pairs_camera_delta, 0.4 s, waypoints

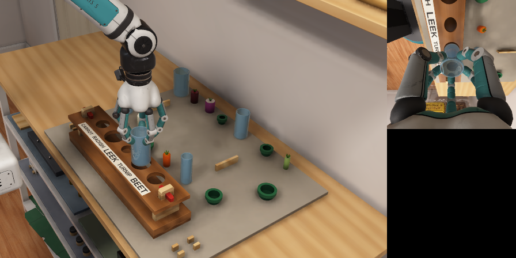R -131 11 1158, -4 82 57, 94 23 -26, 45, tips 0 -30 147, 30 -10 147, 18 25 147, -18 24 146, -27 -9 147. Base. Camera 1729, 4 -82 -58

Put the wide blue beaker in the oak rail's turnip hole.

position x=-1 y=+6 z=+3 rotation rx=+0.4 ry=-0.1 rz=-0.7 grip=-15 thumb thumb_x=+0 thumb_y=+9 thumb_z=-3 index index_x=-12 index_y=+5 index_z=-5 middle middle_x=-7 middle_y=-12 middle_z=-6 ring ring_x=+7 ring_y=-10 ring_z=-5 little little_x=+13 little_y=+4 little_z=-6 | base forward=+0 left=+0 turn_left=+0.0
